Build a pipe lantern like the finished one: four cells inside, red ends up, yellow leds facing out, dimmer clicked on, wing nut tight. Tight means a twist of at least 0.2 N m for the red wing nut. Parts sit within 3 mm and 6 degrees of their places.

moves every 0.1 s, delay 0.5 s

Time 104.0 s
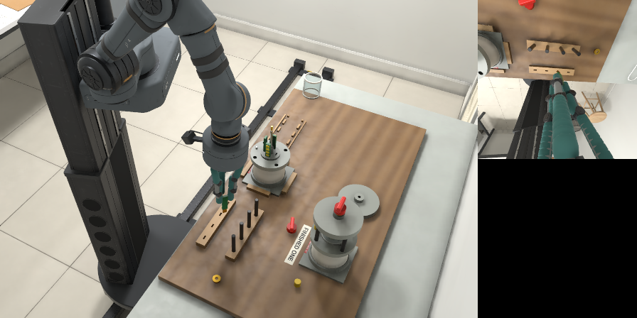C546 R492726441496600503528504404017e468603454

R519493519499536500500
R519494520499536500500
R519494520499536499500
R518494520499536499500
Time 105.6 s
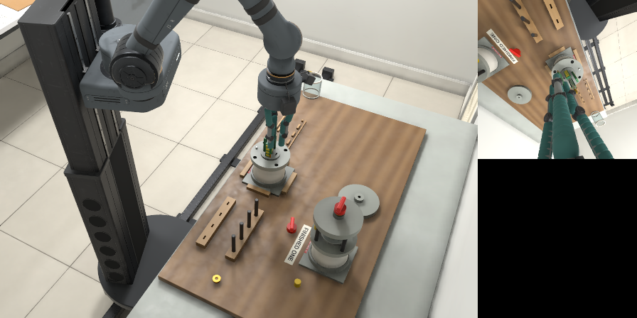C546 R525716476500600500405500531017e484599477

R500503499
hold
hold
hold
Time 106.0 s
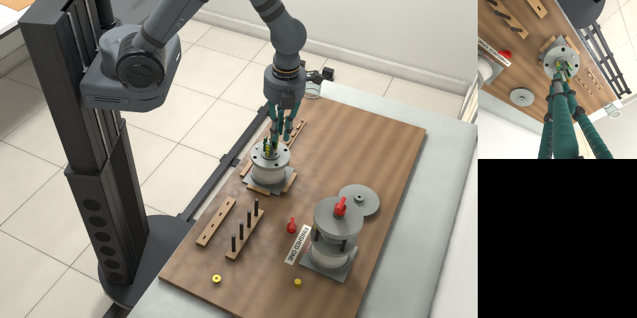C546 R528720484501600500411501546017e489601482

hold
hold
R500502500
R500505500
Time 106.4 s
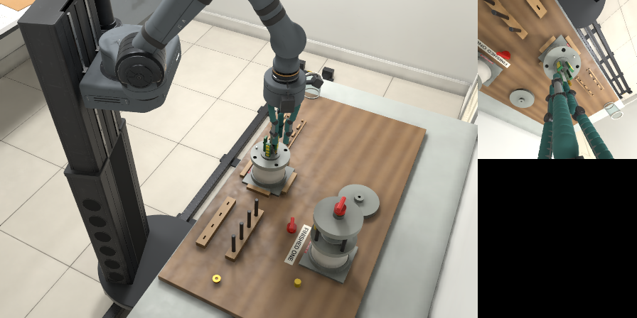C546 R528721484501600500411501546017e491602482

R501506500
R501505500
R500503500
hold
hold
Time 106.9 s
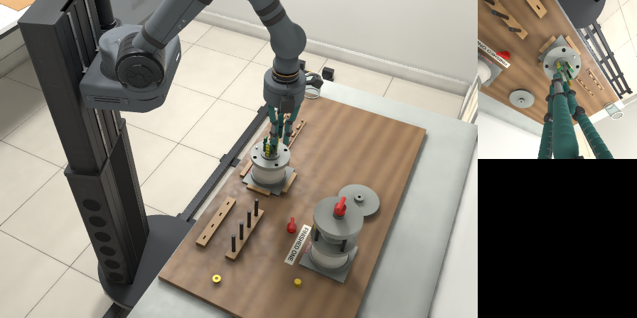C546 R528722484501600500411500546017e491602482

hold
R500503500
R500505500
R500506500
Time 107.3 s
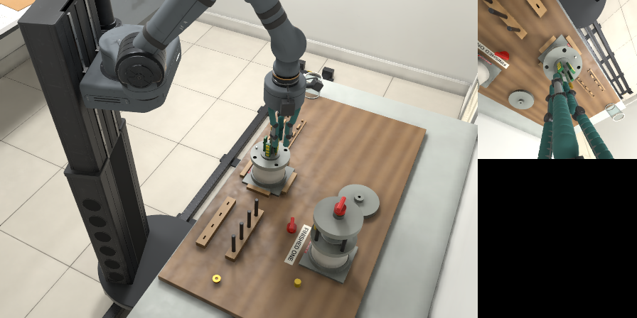C546 R529724484501600500411500546017e492603482

R500506500501500500510
R500503500501500500504
R500501499
hold
R500500500
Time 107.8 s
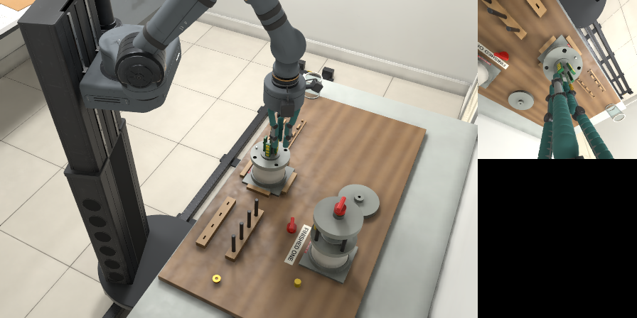C546 R528725484501600500411500546017e493604482

hold
hold
hold
hold
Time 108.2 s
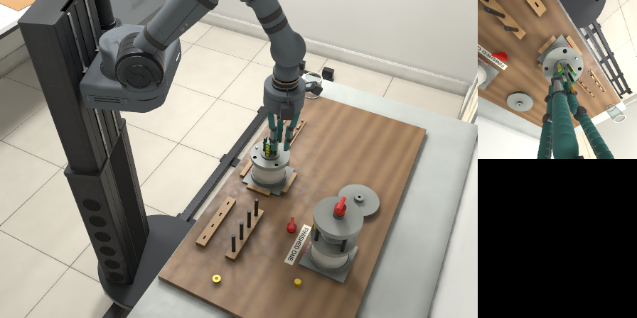C546 R528726484501600501411500546021e494605482

hold
hold
hold
hold
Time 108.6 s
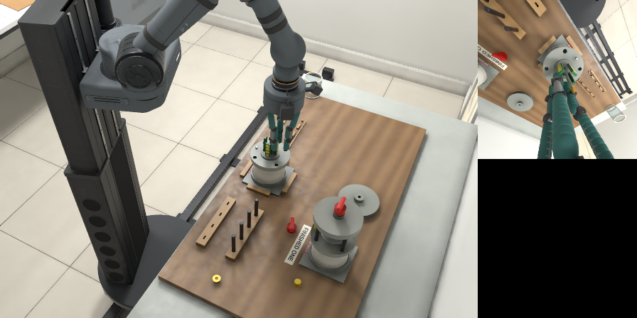C546 R528726484501600501411500546021e494605482

hold
hold
R500498500
R500490500
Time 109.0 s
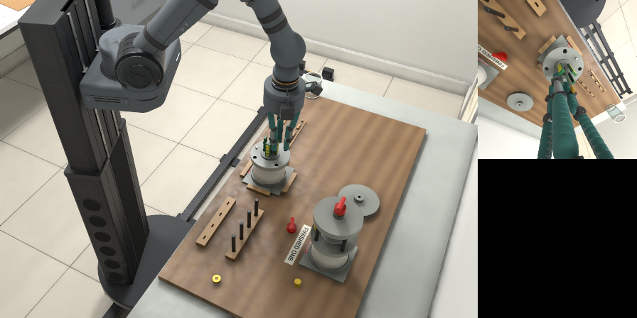C546 R528726484501600501411500546021e494605482

R500481499
R498478493500499500500
R496480485500496500507
R495489472500491500500
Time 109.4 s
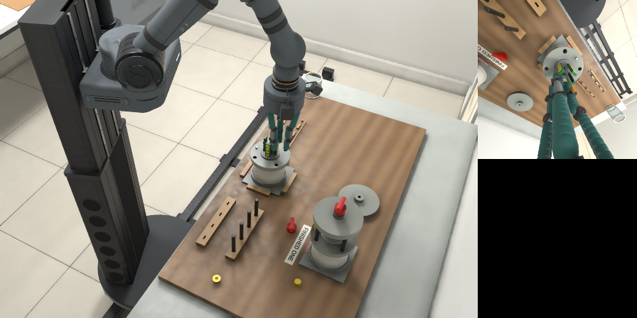C546 R528726484501600501411500546021e494605482

R494498460500485500500
R494505454500478500500
R496510452499474500500
R498513452499473500500
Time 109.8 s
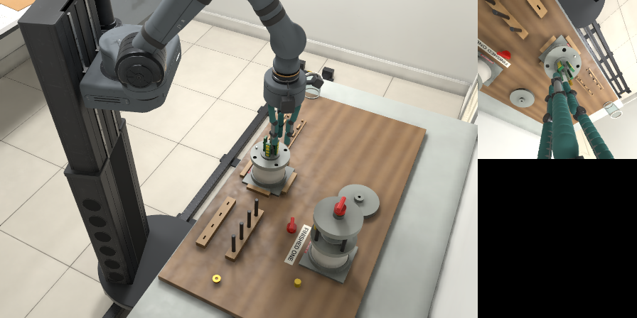C546 R528719482501600501411500546021e489601481

R500515452499472500500
R502516452499472500500
R503517453500472499500
R504519454500472499500
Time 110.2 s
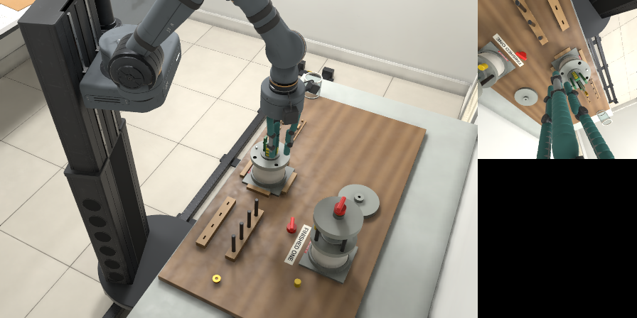C546 R525717466501600501403500525028e485601472

R506520454499472499500e505526472
R508520455499472499500e505528473
R509520455499472499500e508530473
R511522456499473499500e510531475
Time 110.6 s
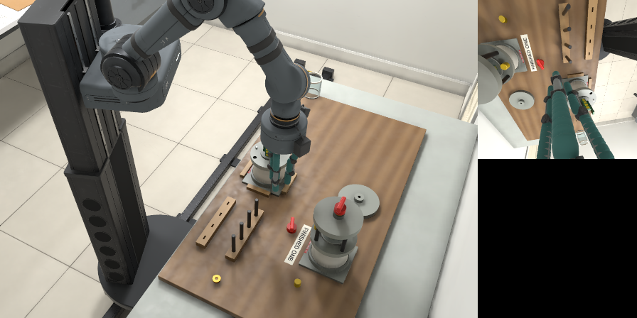C546 R525724445500600501401500483028e488607460

R513523458499474499500e509535477
R514524462498478500500
R513524467498484500500
R510524477499491499500
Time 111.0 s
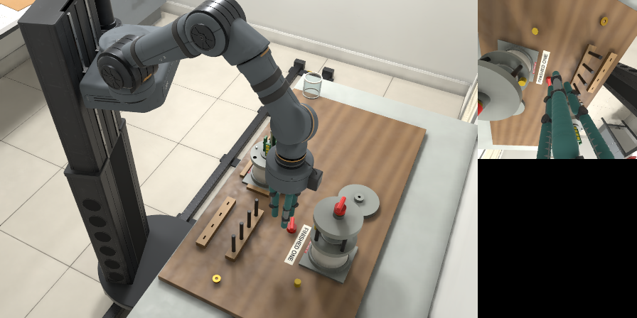C546 R527733425500600501417501444028e490619447

R507523487499496499500
R504520495
R502515499
R501508500
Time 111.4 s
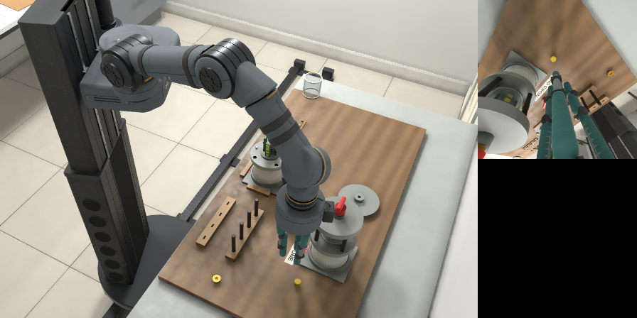C546 R532743406500600501444501417028e495635436

hold
R501500500
hold
hold
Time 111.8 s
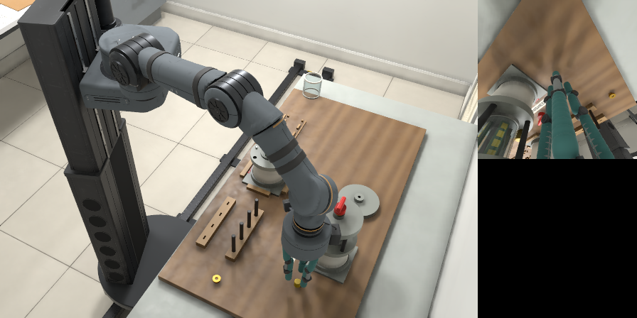C546 R534753399500600501452501412028e498647432

R500504500
R500509500
R500510499
R500508500
R500504500
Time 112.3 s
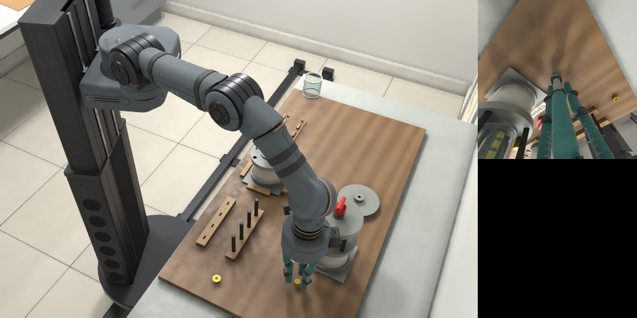C546 R535755399500600500452500412028e498649432

R500501500
hold
R500500500500500500479
hold
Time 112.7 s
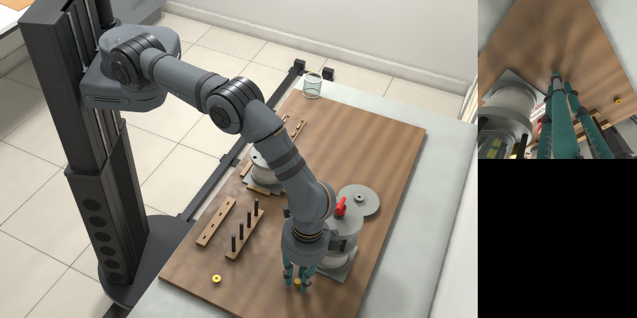C546 R535758399500600500452500412028e499651432

hold
hold
hold
hold
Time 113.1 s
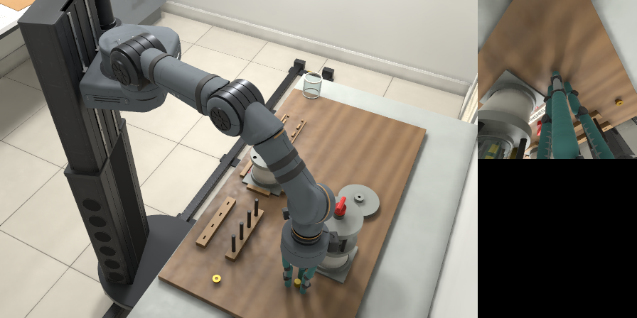C546 R534759399500600500452500412028e499652432

hold
hold
R499492502
R497484505
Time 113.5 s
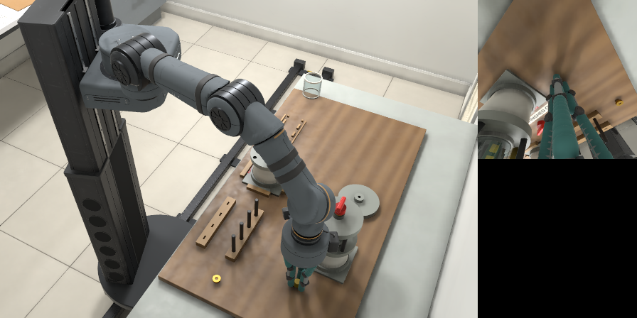C546 R535759399500600500452500412015e499652432

R491479514500501500500
R484478524500502500500
R480478533501504500500
R478478539501506500500
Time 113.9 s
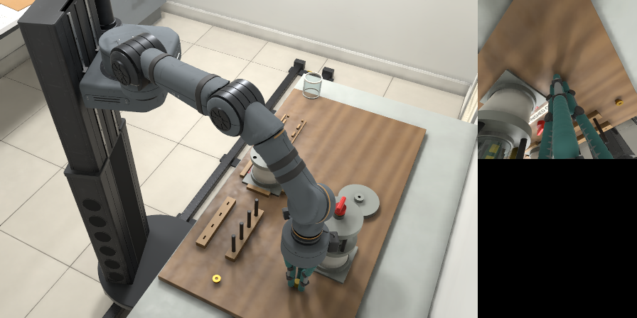C546 R534759399500600500452500412014e499652432

R477479543501508501500
R478480545501509501500e485469524
R480481546501508501500
R480481547502508501500
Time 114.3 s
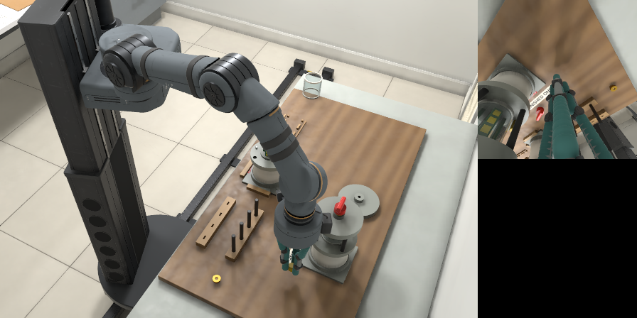C546 R530749406501600499450500413014e496639435

R482482548502509501500
R484484549501509501500
R485484549501508501500
R487484550501508501500
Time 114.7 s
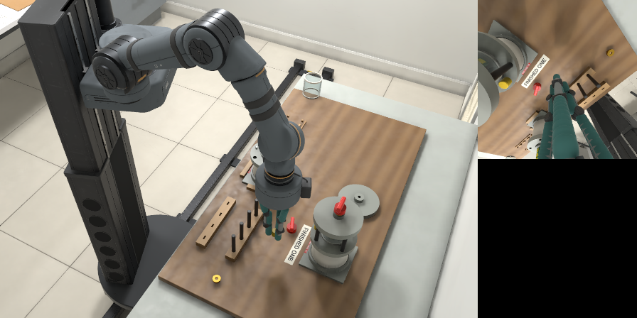C546 R521740426502600498440500420014e489622445

R489485551501509501500
R491486551501509501500
R494488552501508501500
R497491552501508501500e497493530
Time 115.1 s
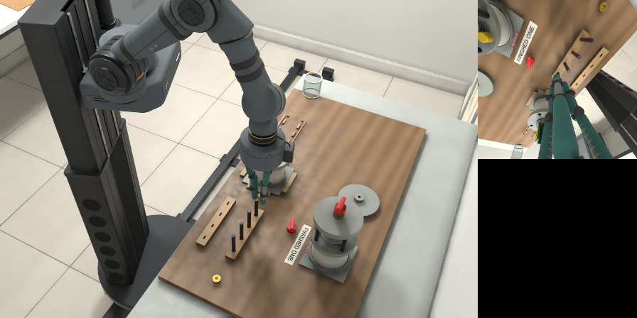C546 R513732447502600499430500428014e483610457

R502496549501507501500e501499527
R506502544502505501500e510501524
R511510529e518507516
R514516514501501500500e519513509
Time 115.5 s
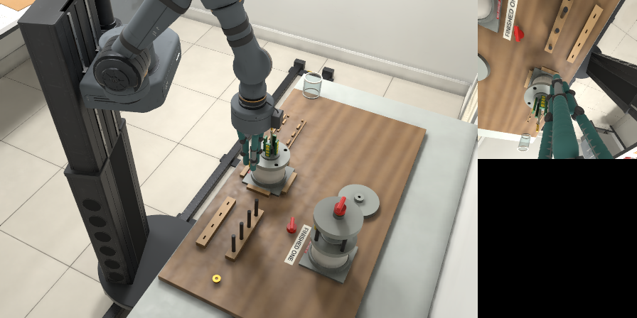C546 R509726469501600499421501438014e479601472

R510517505
R503516501
R501509500
R501503500
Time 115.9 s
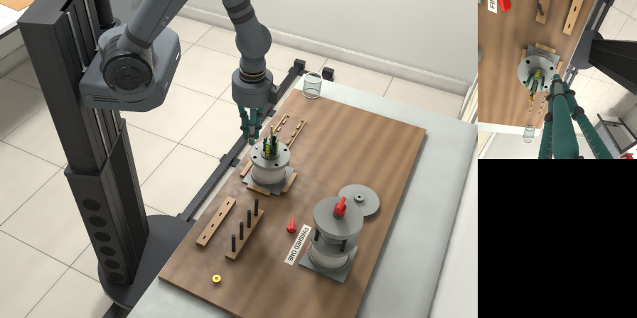C546 R510725489501600500416500445014e480599484

hold
hold
hold
hold
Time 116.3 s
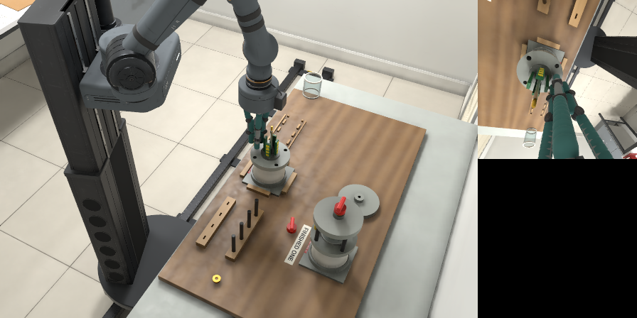C546 R513732491500600500416501446014e488605487

hold
R500500500499500501500
R499501500498500501500
R500504500
R500506500499500500500
R500507500
